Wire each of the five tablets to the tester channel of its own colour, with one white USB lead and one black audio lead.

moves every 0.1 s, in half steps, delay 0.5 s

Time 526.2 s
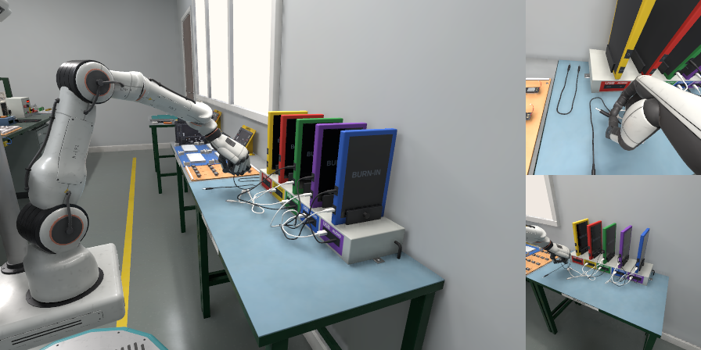C517 R471594540498595530596510475000t524556655i527574657m509564589r485561580l469559573e386502439

R528498456499538502500
R529498452499538502500
R531500449500538503500
R533502443500536503500
R537504438500536500500
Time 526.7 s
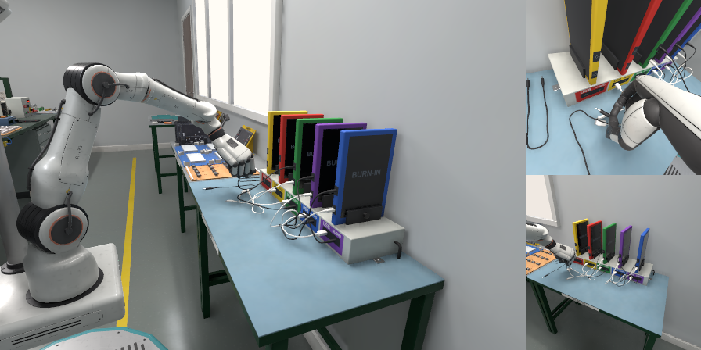C517 R479594530508595530581511443000t524556655i527574657m509564589r485561580l469559573e389504442

R539514427500538500500
R539526424499536502500
R538544436499528502500
R538556456500522500500
R537542482500512500500
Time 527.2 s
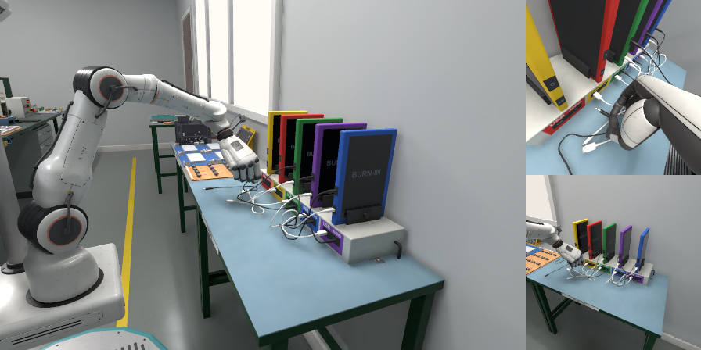C517 R489594514518595526554513417000t524556655i527574657m509564589r485561580l469559573e393505443

R534516500500506500500i502490494
R519500504t502512494i502489494
Rt502511494i502490494
Rt502510495i502491495
Rt501506497i501494497m500500499r500501499l500501499
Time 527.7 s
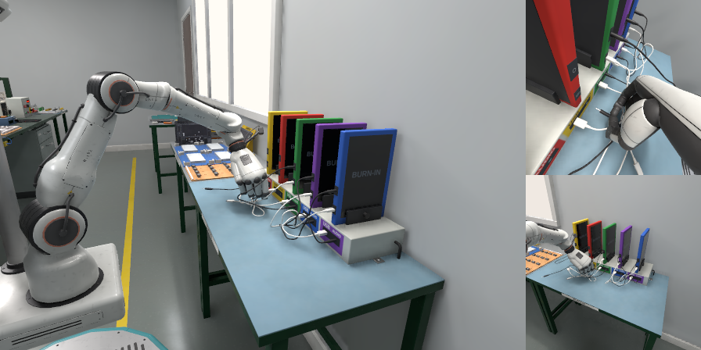C517 R499605503522595523536514408000t524556655i527574657m509564589r485561580l469559573e401509445

Ri501495497
R501498498
R507502500501500498500
R512506501
R509504501
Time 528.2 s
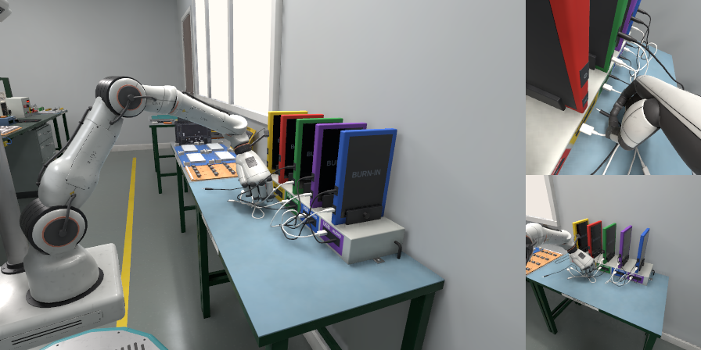C517 R502605504522595522535514407000t524556655i527574657m509564589r485561579l469559572e403511447

R506500502
R504496501
Ri501493497m500500501l501499501
R503494500t502508496i502492496
R502492501t502509495i502491495
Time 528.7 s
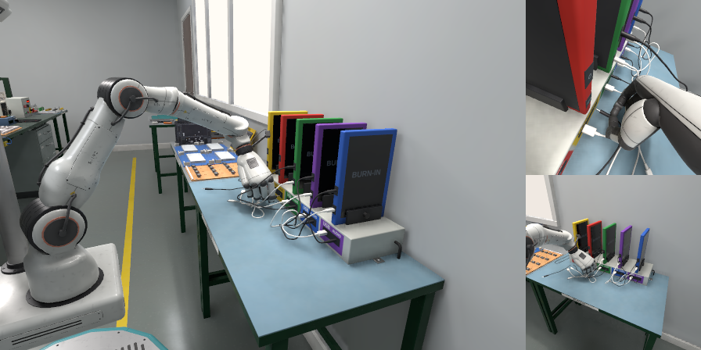C517 R504606504522595522535514407000t524556655i526575657m509564588r486561579l468560572e404512448

R503490502t502510495i502490494
R503490502t503512494i502489493
R503492502i502488493
R503490502
R504488501
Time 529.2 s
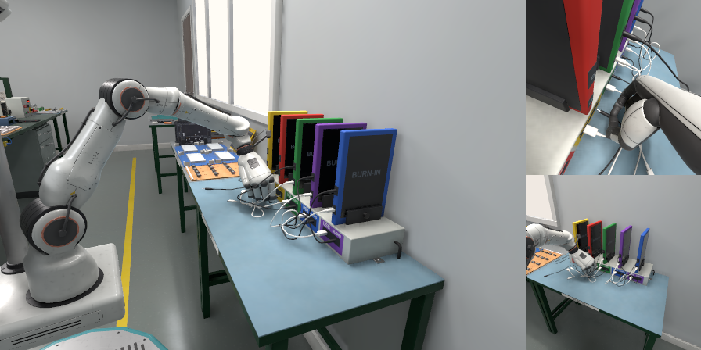C517 R504606504522595522535514407000t524556655i527575657m509564589r486562579l469559572e404512448

R506488499
R503492495t502511494i502489494
R502490497t502513493i502488493
hold
R501494498
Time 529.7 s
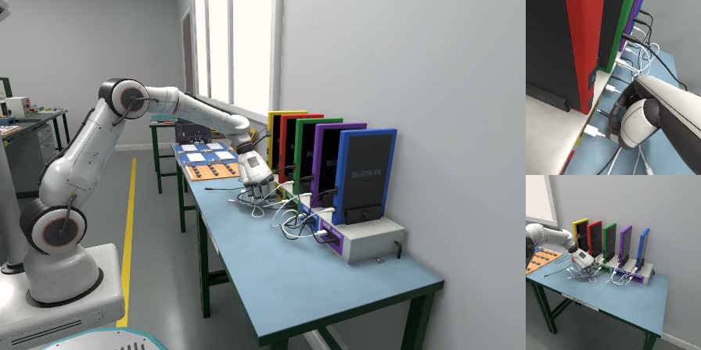C517 R504604505523595523535514407000t524556655i526574657m509564589r486562579l469559572e404512448

hold
hold
R504494501t503515492i503485491r500500501
R508494503t505523486i505478485m500500501r500499501
R510494502t505526484i506476483
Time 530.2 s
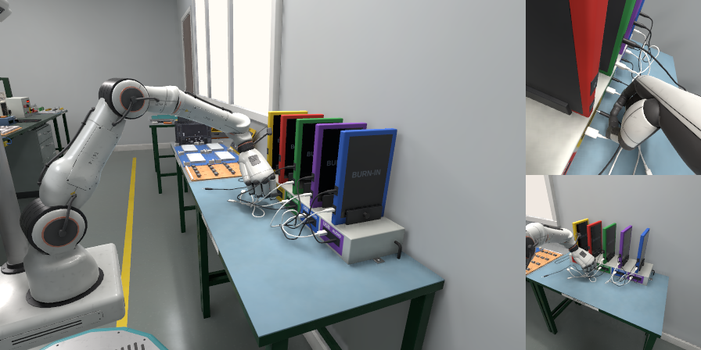C517 R505604504522595522535514407000t523556655i526575657m509564589r486562579l469559572e404512448

R508494503i505475482
R509494504t505526484m500500499r500501499
R511494505
R514492505
R514494505
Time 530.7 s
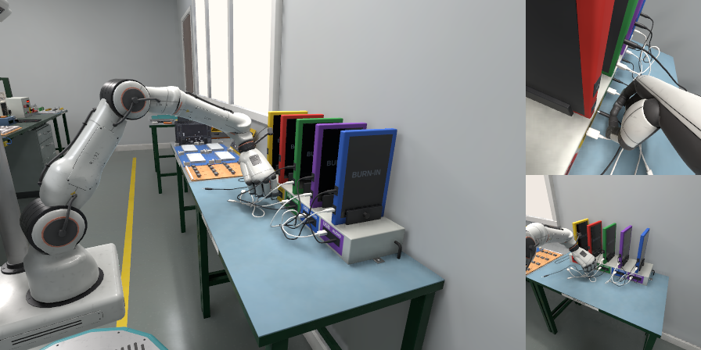C517 R506603505522595522534514407000t523556655i526575657m509564590r486561580l469559573e405512448

R513494506
R515494506
hold
R515494506
hold
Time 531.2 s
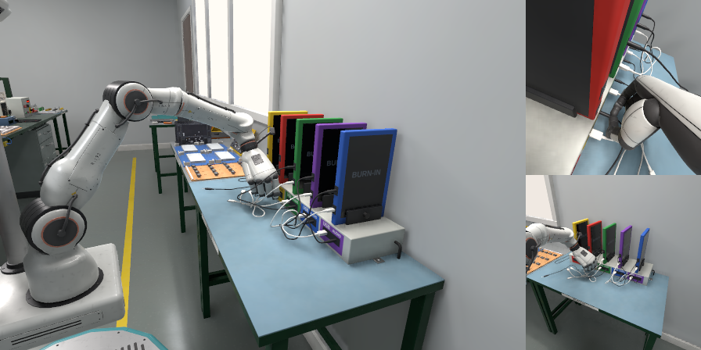C517 R507603505522595522534514407000t523556655i526575657m510564589r486561580l469559573e406514449

hold
R509494504t505524485i505477484m500500501r499500501
R505494503t503512492i502489491m500500503r499500504l501498505
R502494501500498497500t502498498i500504498m499498509r500497507l502497510
R500494500t501493500i499509500m499498514r500496511l501498506
R497494498t501491501i499509501l500499503
R492494494t500494501i499506501m500500507r500499506l500500502
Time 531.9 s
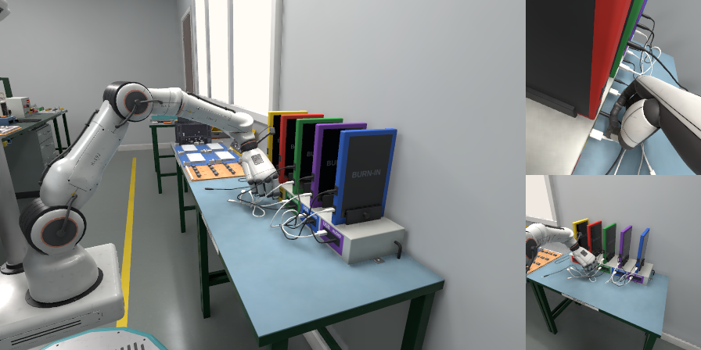C517 R507603505522595522534514407000t523556655i526575657m510564589r486561580l469559573e406514449

R490488493i500501500m500500503l501499504
R489482492500498500500t500499500i500501499l501500502
R479478492500492500500t500498500i500502499l501500502
R470476494498486499500
R468480500497478500500
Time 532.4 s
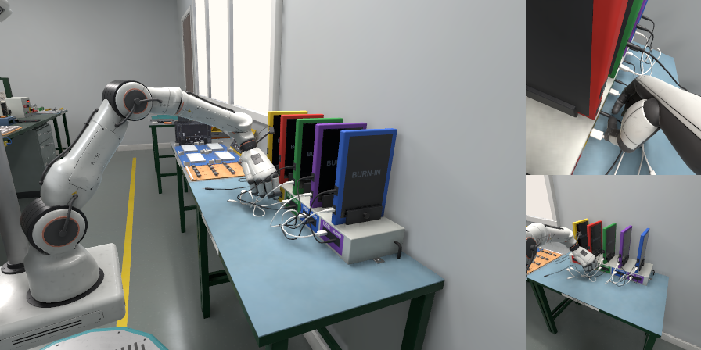C517 R506603505523595522535513407003t524549655i525585657m509562604r486557592l469556581e405513449

R474486506496468499500
R476490513497466498500
R477492518497464498500
R481494521497464498500
R482496522497464498500
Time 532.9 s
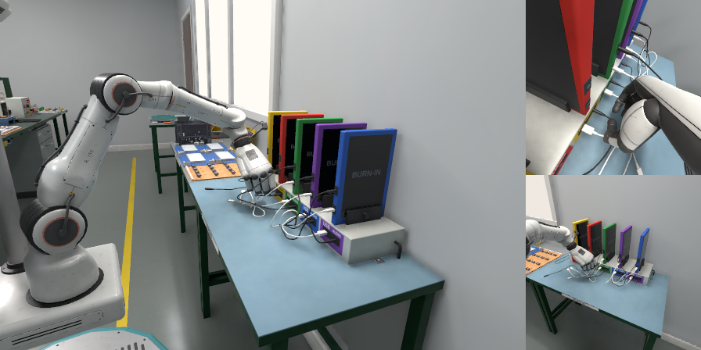C517 R500598505521595524545512411006t524547654i525587656m509561605r486557594l470556584e399508444

R484498523498466499500
R485498524498466499500
R487498525498466496500
R487500525498466496500
R487500525500464497500
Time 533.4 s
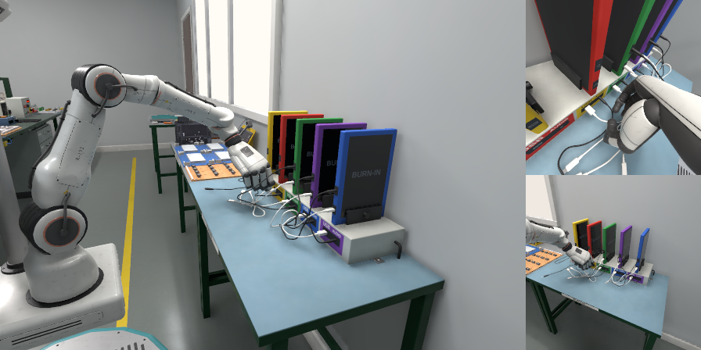C517 R495597510514596526572508431006t524547654i525587656m509561605r486557594l470556584e393503438

R487500525500464497500
R487502525501466496500
R489502526501466496500
R488504524501466496500
R489506522501466496500
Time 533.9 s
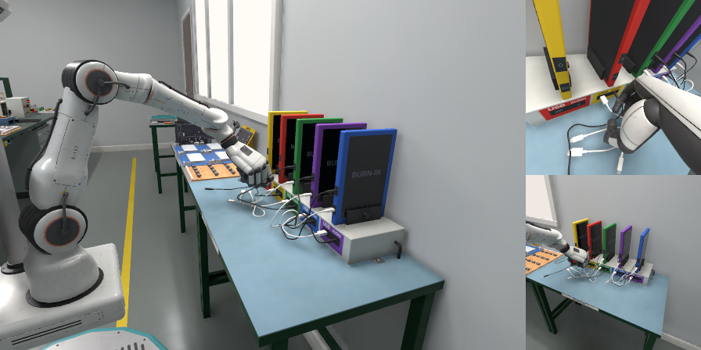C517 R491597518507596527591505458006t524547654i525587656m509561605r486557594l470556584e390502435

R492510514500472497500
R497512508501480498500
R499506502503490500500
hold
hold
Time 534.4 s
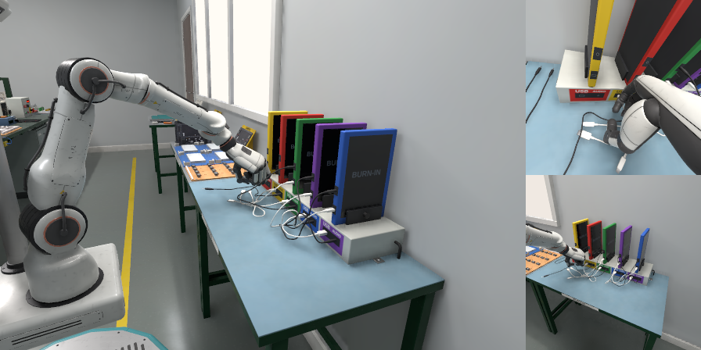C517 R487599526502596526600500493006t524547654i525587656m509561605r486557594l470556584e389501433

R500498497500500500500
hold
hold
R495514514t500503500i500498500
R492532529500498500500t500503499
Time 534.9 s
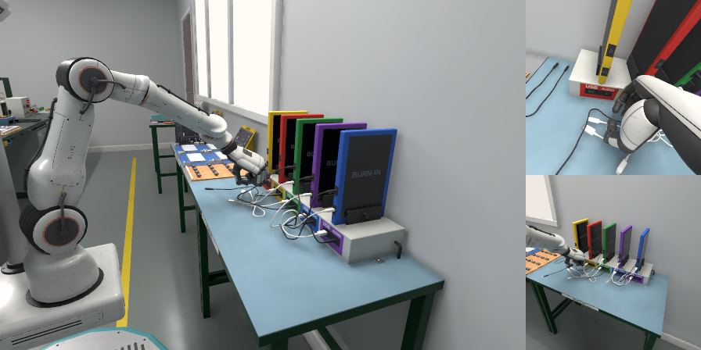C517 R487601526500596527600500500006t524547654i525587656m509561605r486557594l470556584e389501433

R492542521t501511496i501491496m500500497r500500497l500500498
R498540506t500501500i500497500m500501500r500500501l500500501
R500532497500500500500t501506498i501494498m500500499r500500498l500500499
R500522497t499496502i499502502m500500502r500500501l501500501
Rt500503499i500495499m500500499r500500498l501500499
R500500497t499496502i499502502m500500502r500500501l500500501
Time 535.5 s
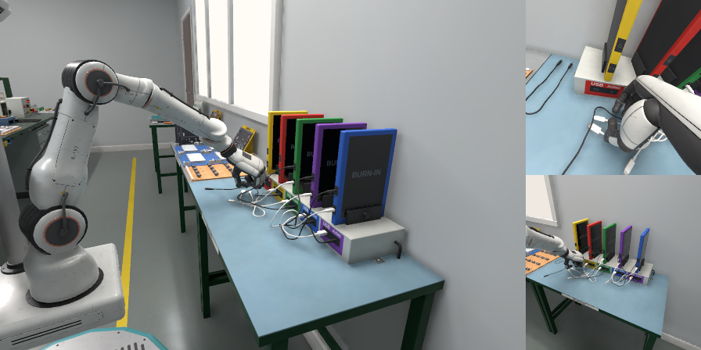C517 R486607530500596526600500501000t525552653i526584655m509561604r486557593l470556584e391503437

Rl500500501
hold
hold
hold
hold
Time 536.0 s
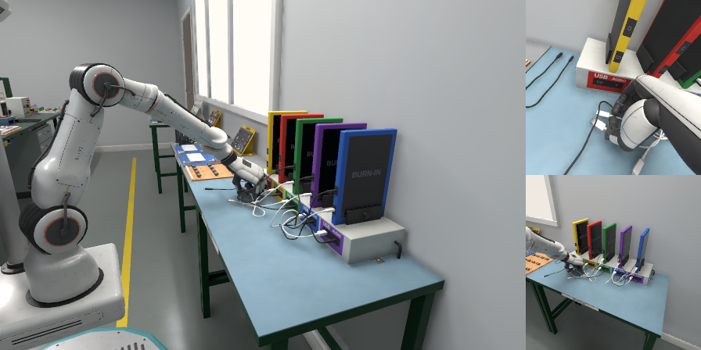C517 R486612530500597526600500501000t524553654i526581656m509561605r486557593l470556584e393504439

hold
R498498499
R500502500
R500504500
R500504500
Rt501505500i501495500
hold
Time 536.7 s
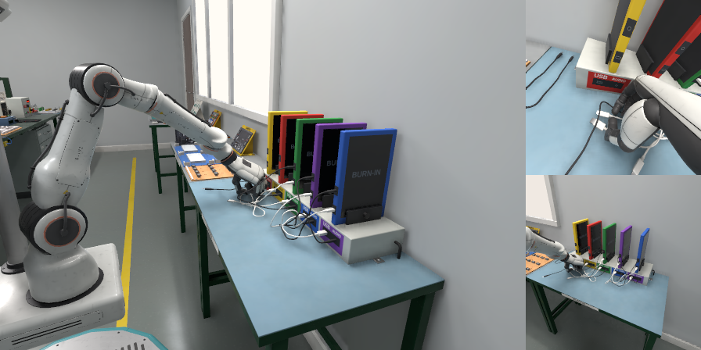C517 R486612530500597526600500501000t524551654i526582657m509561606r486557594l470556585e393504439

R498504499t500505500
Rt499503500i500495500
Rt500500499i500498499
Rt500503499i500496498m500500497r500500497l501500498
R500504497m500500496r500500496l501501496
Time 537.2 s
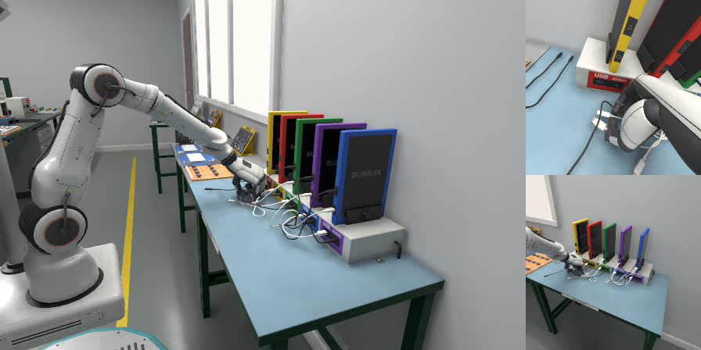C517 R486613531500596526600500501000t524553654i526580657m509561606r486557594l470556585e393504439

Rm500500496
Rm500500497r500501497
Rm500501497l500500499
Rl500500499
R499500494
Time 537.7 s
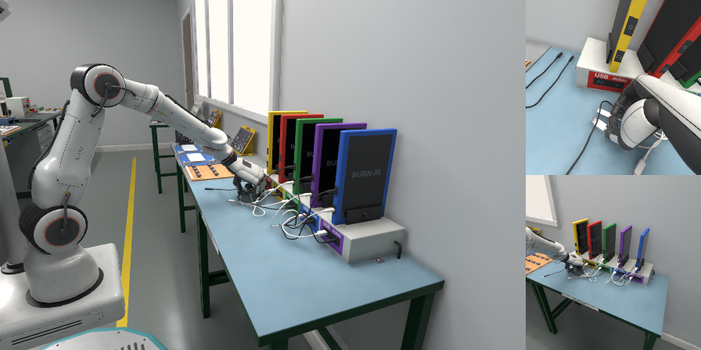C517 R486613531500596526600500501000t525556654i526576656m509561604r486557592l470556583e393504439

R500496490
R500492486
R499488480t500503499i500497499m500500499r500501499l501500499
R500482483500504500500i501496498m500500497r500501497l500501497
R500472490500508500500t501504498i501495498m500500496r500501496l501501497
R499466494500516503500m500500496r500501496l501501497
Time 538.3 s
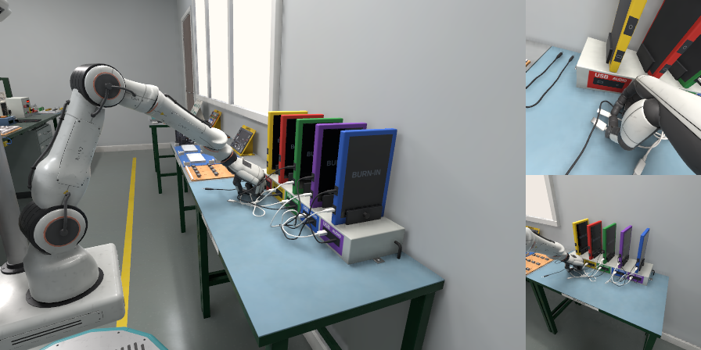C517 R486613530500597526600500501000t525556654i526576656m509562599r486558588l470557580e393504439

R500462493501528506500m500500496r499501496l500501497
R501464491503534507500t501506497i501495497m500500496r499501496l500501497
R502466487503534507500t501507497i501494497m500501496l500501497
R503468482500534507500t501508496i501493496r500502498
R507468480500534507500i502492496
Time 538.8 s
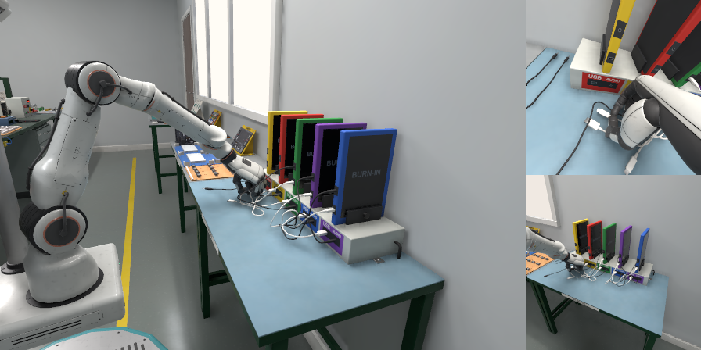C517 R486607527501596527600501494000t525556654i527575656m509563595r486559584l470558577e391502436

R508472479503534507500t501509495i502491495
R507474476504534505500t501510495
R507474473504534505500t501511495i501490495
R508474474503534507500i501490494
R510478473503534507500t501512494i502489494
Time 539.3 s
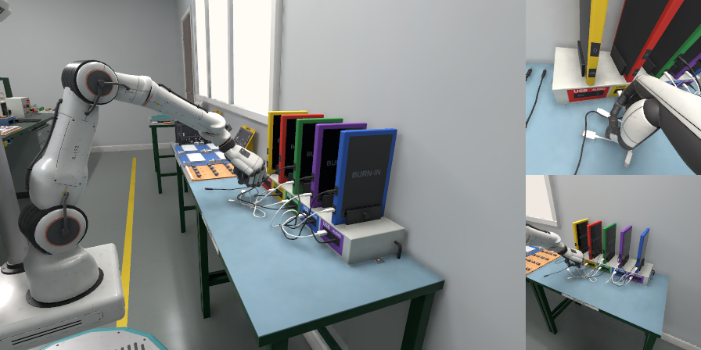C517 R487599524503596528594507466000t525556654i526575656m510564590r486560580l469559573e390502437

R511480471504534505500
R512480472504534505500
R514478473505534503500
R516480474505534503500
R519480477505534503500
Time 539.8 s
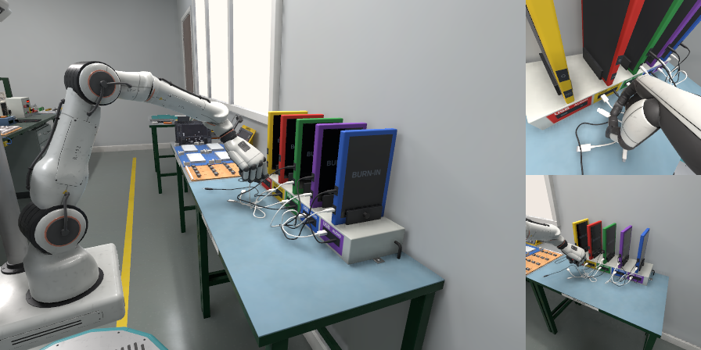C517 R490592518508595530577513438000t524556655i526575657m510564590r486561580l469559573e392503438

R524484483505532503500
R525486488505530503500
R525492496503524502500
R523494502502514501500
R518498503500506500500
